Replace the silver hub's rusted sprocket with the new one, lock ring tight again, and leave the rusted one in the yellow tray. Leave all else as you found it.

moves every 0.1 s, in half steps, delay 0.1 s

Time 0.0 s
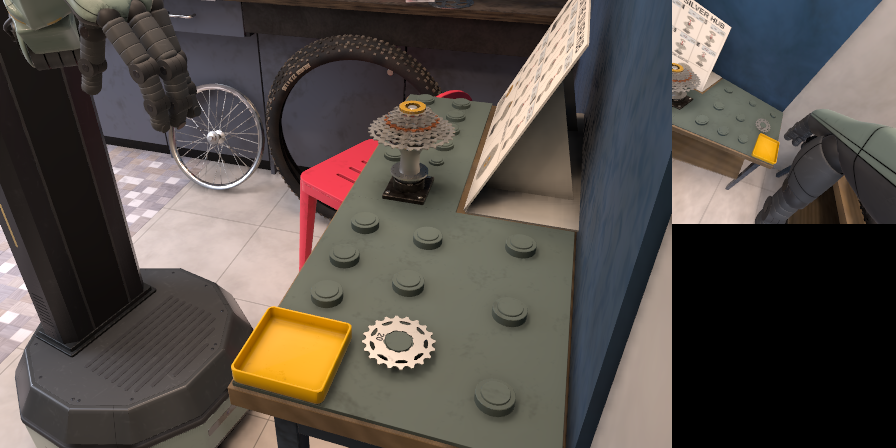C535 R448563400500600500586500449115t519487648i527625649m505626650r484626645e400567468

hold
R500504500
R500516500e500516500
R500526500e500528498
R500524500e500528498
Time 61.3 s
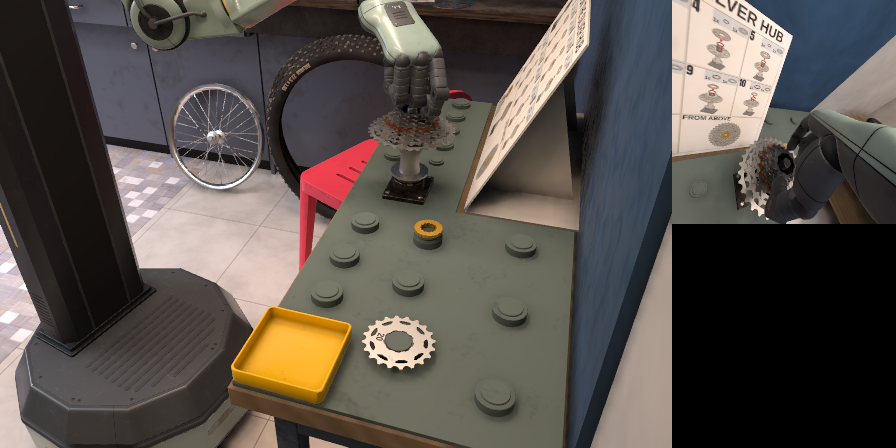C535 R528599463501600498544497410030t522523629i522592631m508552590r486548580e430572504

R500486498i500499500
R500488500
R500492500
hold
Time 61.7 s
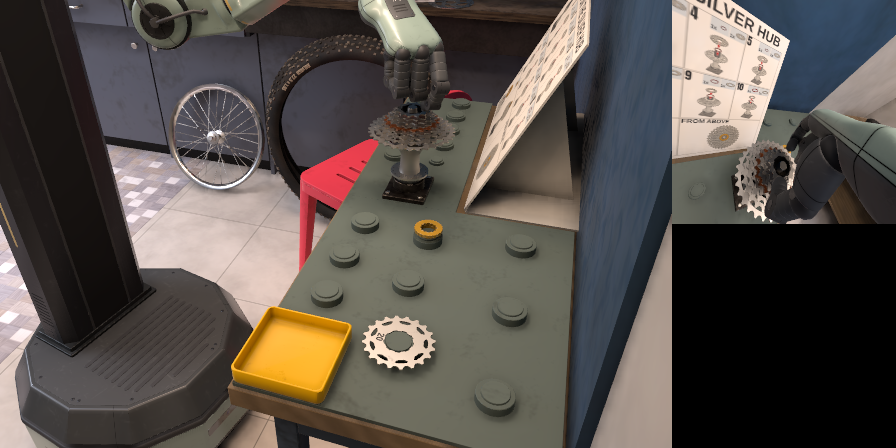C535 R528596463501600498544497410030t522523629i522590631m508552590r486548580e431572504

hold
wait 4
R502506496
R502512494
R502514494
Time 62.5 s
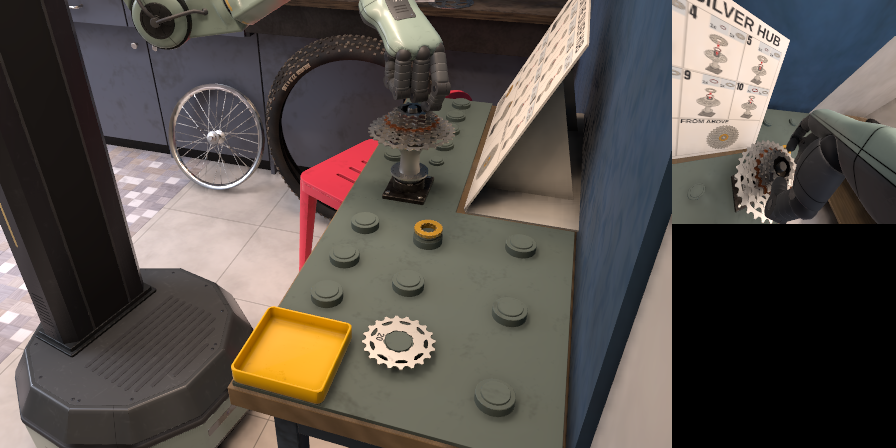C535 R528597462501600498544498410030t522523629i522590631m508552590r486548580e431572504

R500514498
R500510500
hold
hold
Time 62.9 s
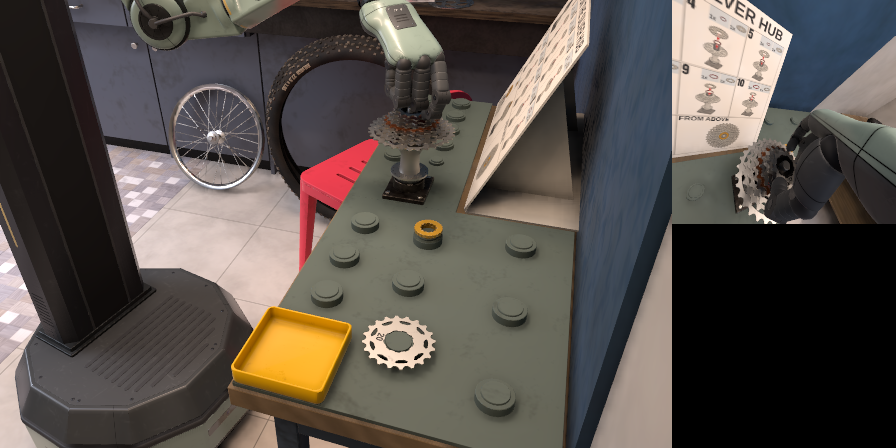C535 R528600462501600498544498410030t522523629i522590631m508552590r486548580e431572504

Rt500501500i500498500
Rt500505500i500495500
hold
Rt500499500i501496499
Rt500500499
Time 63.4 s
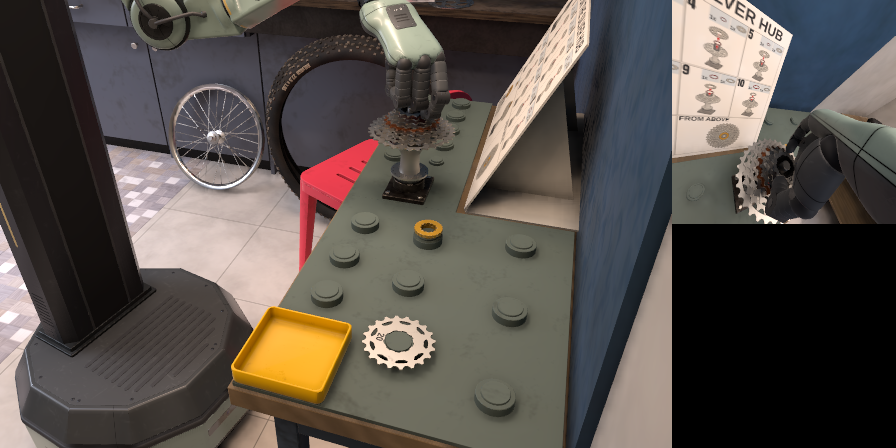C535 R528600462501600498544497410026t522525629i522587631m508552590r486548580e431572504

Rt500502499i501496498m500500498r500500498
Rt500504499i500497499m500500496r500500496
hold
Ri500496499m500500496r500500497
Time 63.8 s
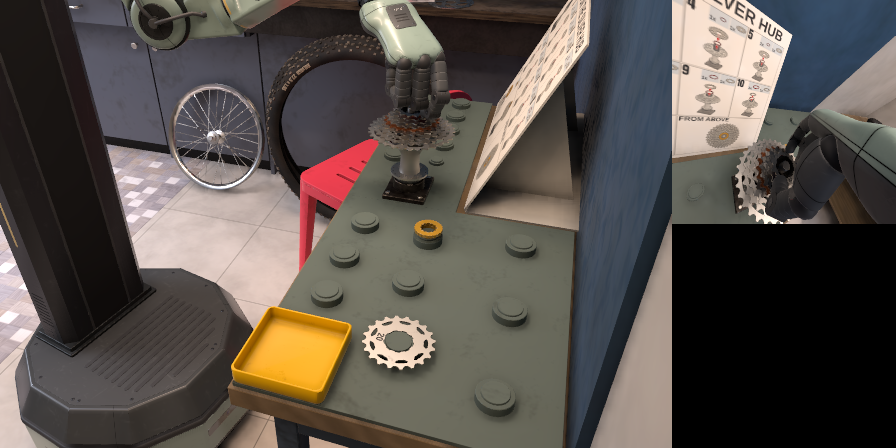C535 R528599462501600498544498410025t522525629i523586630m508552588r486548578e431572504

Rm500500497r500501497
Rm500500497
R500500500
R500494500
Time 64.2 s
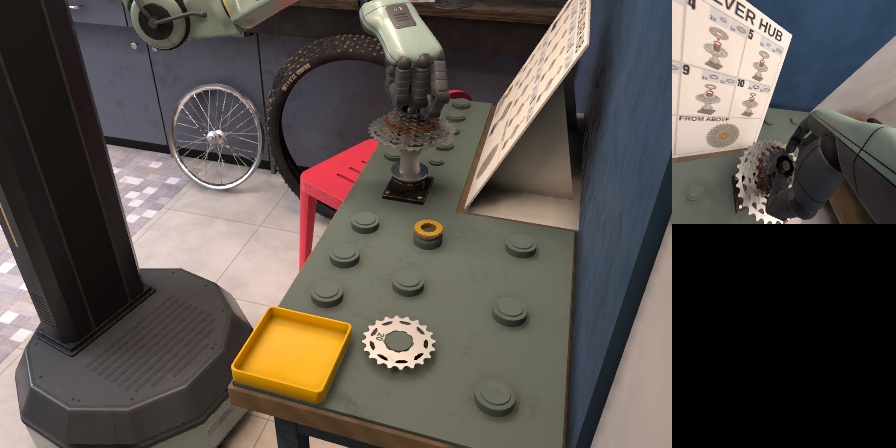C535 R528599462501600498544497410024t522526629i522586630m508553583r486549574e431572504

R500486500
R500480500
R500478500
R498472496
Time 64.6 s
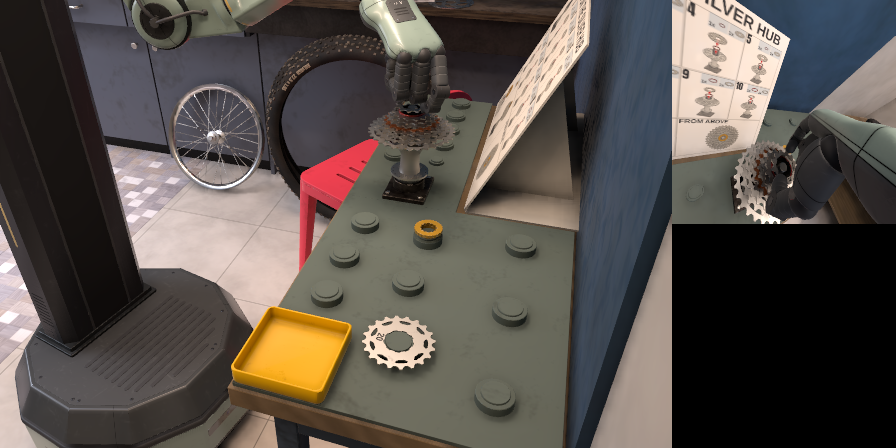C535 R528597462501600498544497410024t522526629i522586630m508552583r486549573e432572504

R492468488
R483472471
R471480453
R462496437
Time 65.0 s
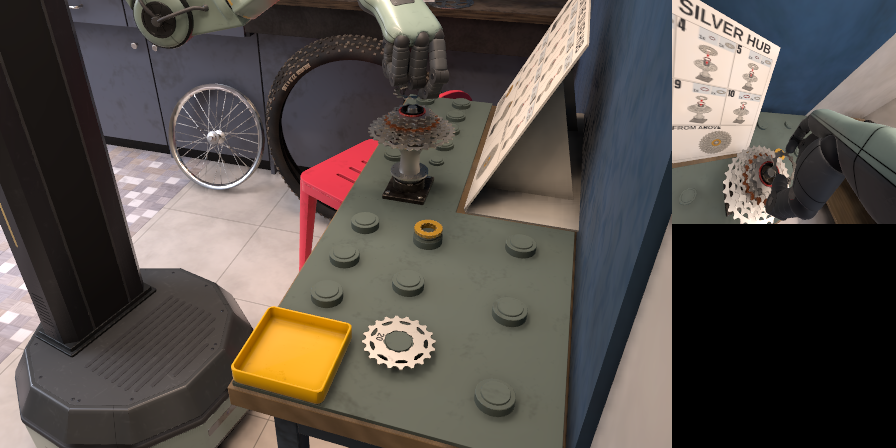C535 R526590459501600497544497410024t522526629i522586630m508552583r486549573e433571502

R458512429
R458530427
R460542431
R460548435
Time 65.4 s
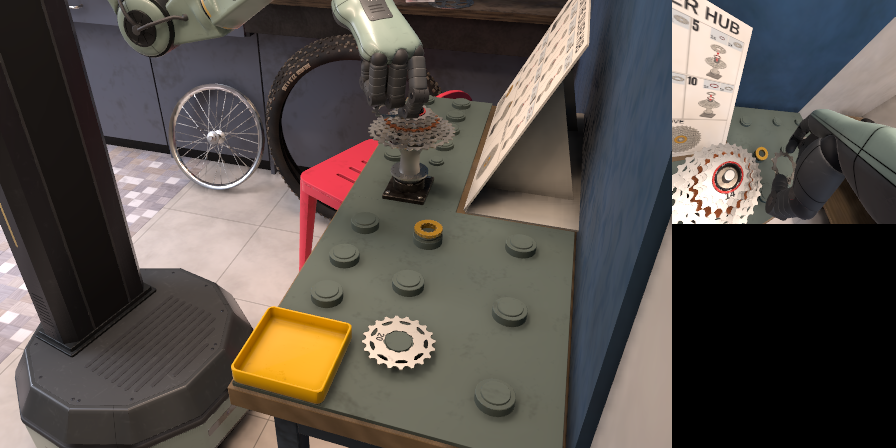C535 R517593443501600498544498410024t522526629i522586630m508552583r486549573e427573497

R460548433
R460550433
R460548435
R464548441
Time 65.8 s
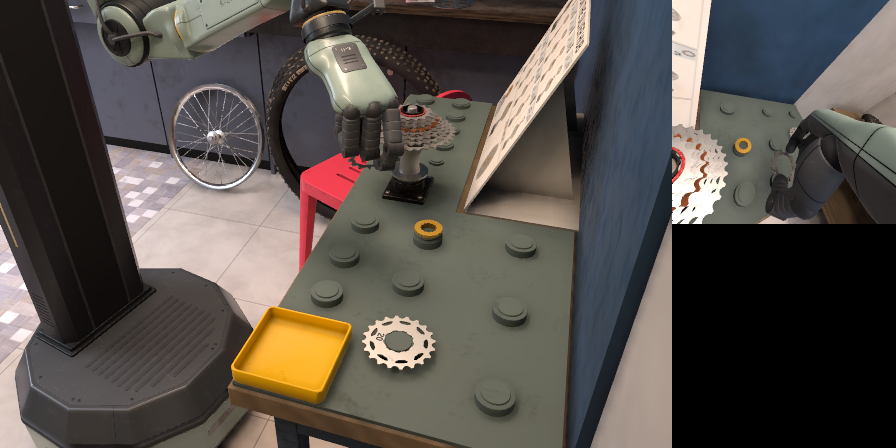C535 R509604428501600498544498410024t522526629i522586630m508552583r486549573e420576493

R470546449498502500500
R481542467
R492534488
R498520498
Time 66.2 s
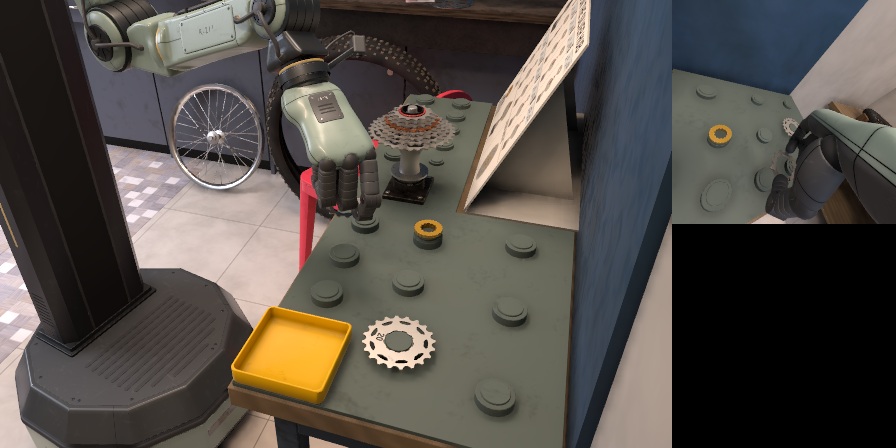C535 R502614417500600498544498410024t522526629i522586630m508552583r486549573e416577491

hold
hold
hold
hold
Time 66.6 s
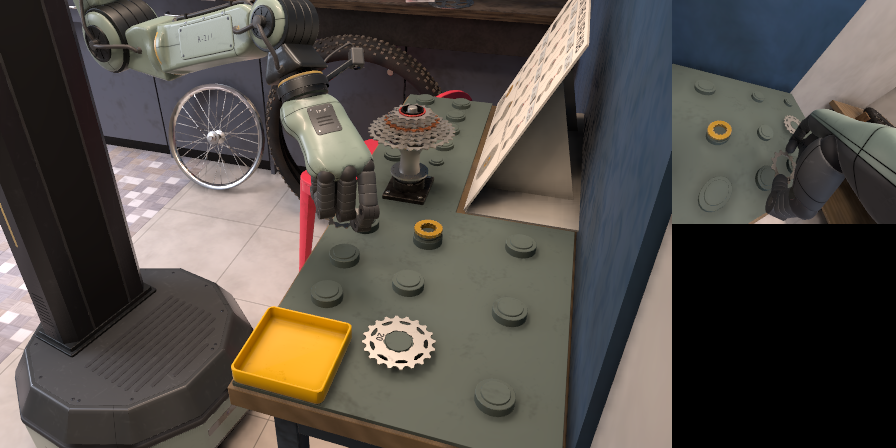C535 R502617417501600497544497410024t522526629i522586630m508552583r486549573e415577492

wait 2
R500512500500500502500
R498528500498500504500
R498544500496500506500
R500552500496500506500
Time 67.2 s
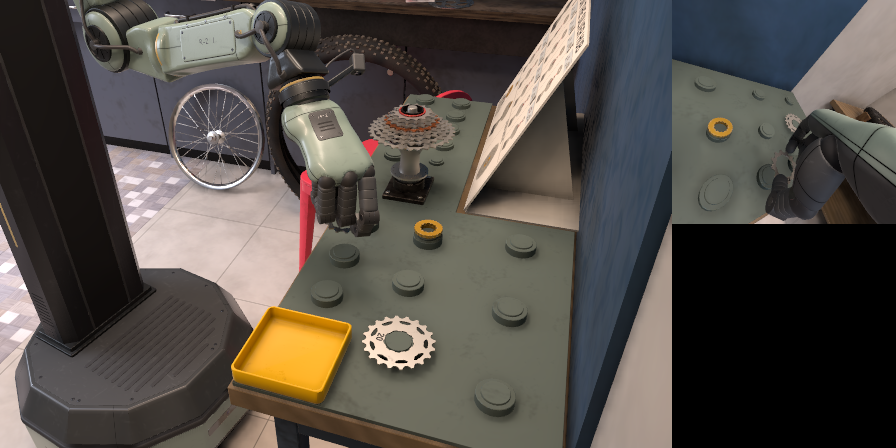C535 R502620417499600497544497410024t522526629i522586630m508552583r486549573e415577492

R500546500
R500532500
R498516500
hold
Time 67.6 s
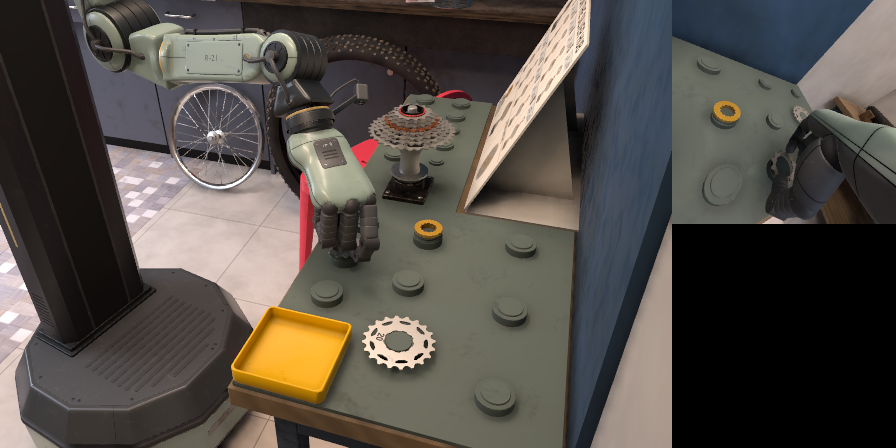C535 R502629417496600495544497410024t522526629i522586630m508552583r486549573e415577492

R500500500
hold
hold
hold
R502502500
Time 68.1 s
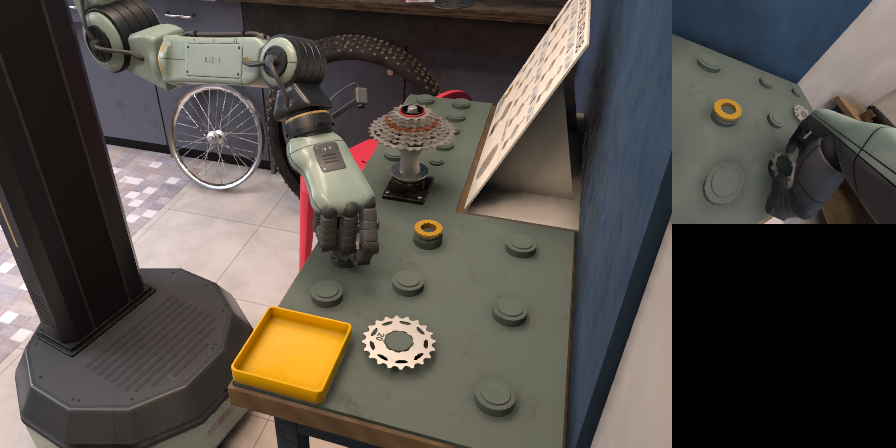C535 R501630417496600495544497410024t522526629i522586630m508552583r486549573e415577493

R502506500
R500508500
hold
hold
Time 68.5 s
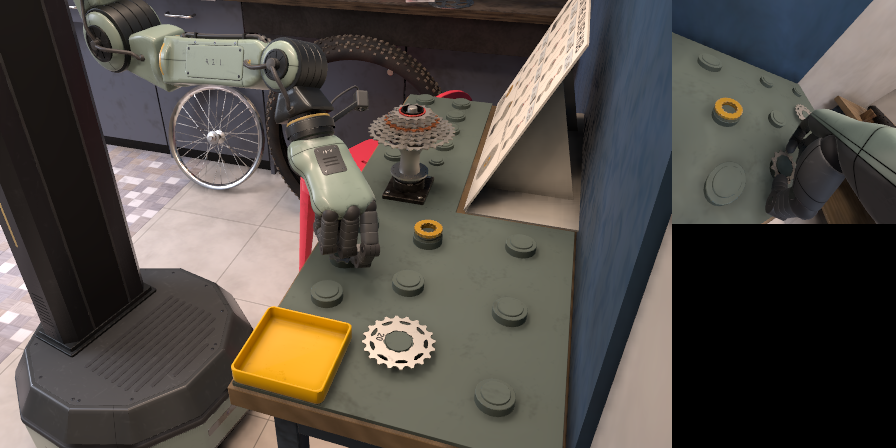C535 R502631417496600495544497410024t522526629i522586630m508552583r486549573e415577493

hold
Rt500501500i501498500
Rt500500501i500499500
Rt500499500i500501500
hold
Rt500498500i500502500
Rt499497500i499503500m500500502r500500502
Rm500500504r500499504
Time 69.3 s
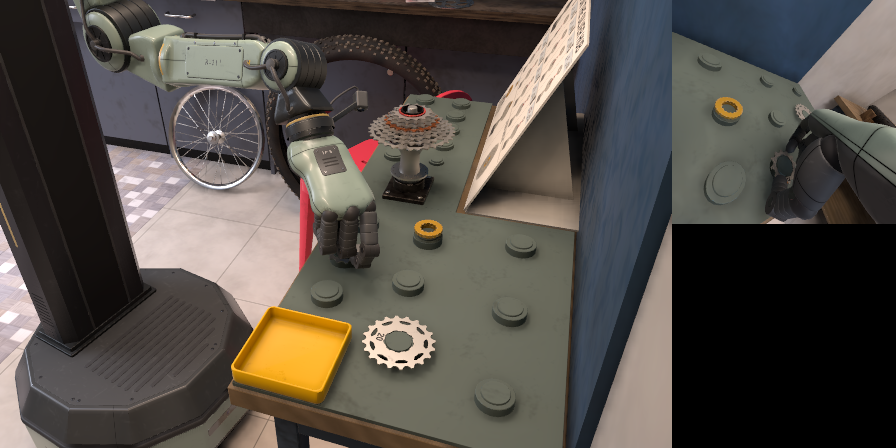C535 R502631417496600495544497410026t522525629i522587631m508552583r486549573e415577493

Rt500499500m500500505r500499505
R500494500i500501500m500500504
R500484500m500500503r500500502
R500468500r500500501
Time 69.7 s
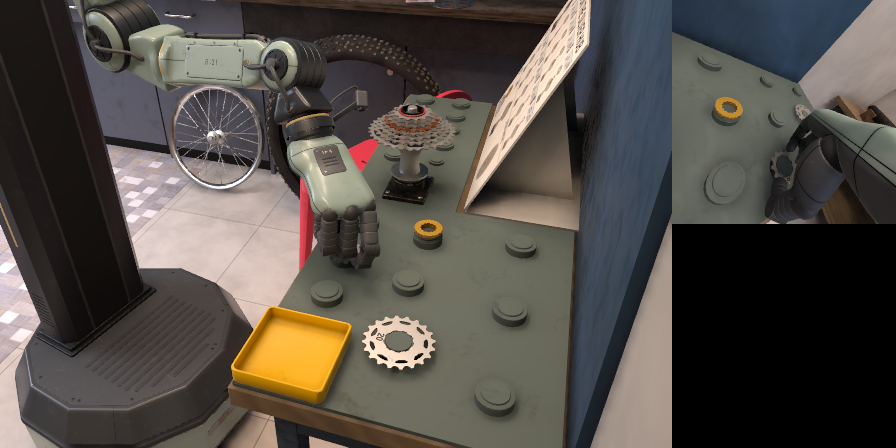C535 R502631417496600495544497410029t522523629i522590631m508552588r486548578e415577493

R500454500r500500501
R500452500
R500462500
R500476500
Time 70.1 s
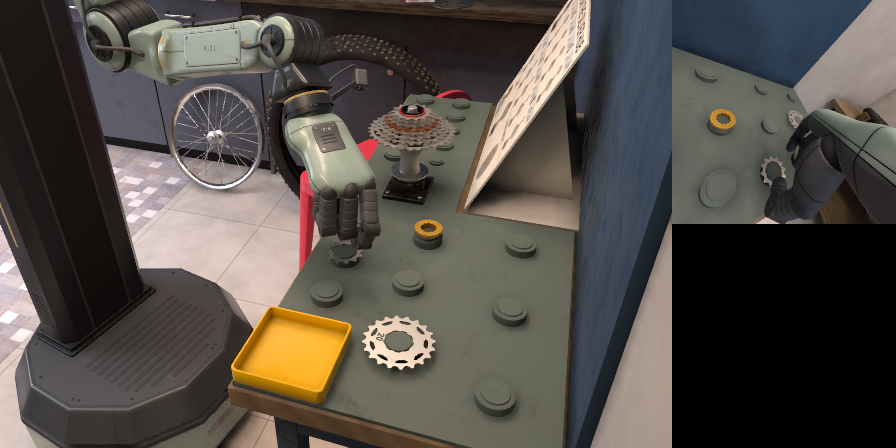C535 R502622417497600495544497410029t522523629i522590631m508552589r486548579e415577492

hold
hold
hold
hold
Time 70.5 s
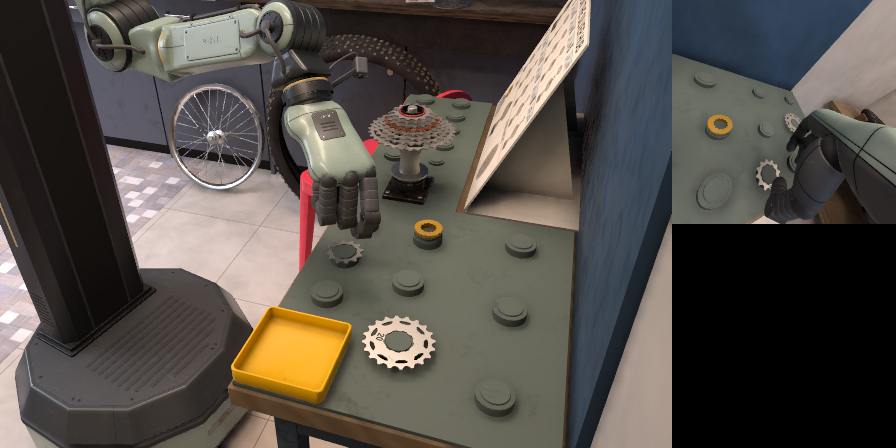C535 R502619417496600495544497410029t522523629i522590631m508552589r486548580e416577492

Rt500499501i500501502m500500501
Rt500495509i500509511m499501514
Rt502483518i502522519m498511538
Rt501471517i506529515m499545554
Rt499472509i508523506m501569544
Rt497481501i507511500m502552522
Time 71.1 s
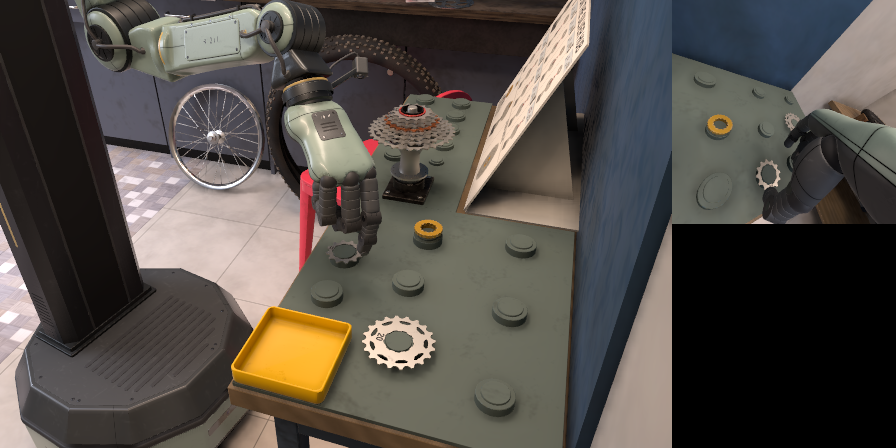C535 R502619417496600495544497410064t524506646i524613649m506564629r486548580e416577492

R500498500t497492499i504504500m502530503
Rm501513499
Rt499499500
hold
